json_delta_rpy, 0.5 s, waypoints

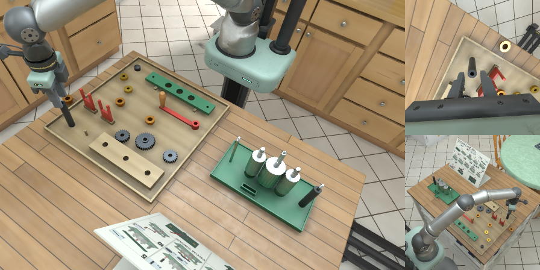R 670 -237 127, 0 0 -100, -83 -56 0, 31. Base. Camera 924 331 718, -54 -25 -81, -54 84 10

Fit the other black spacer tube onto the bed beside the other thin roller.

{"arm": {"position": {"x": 0.7, "y": 0.1, "z": -44.5}}}
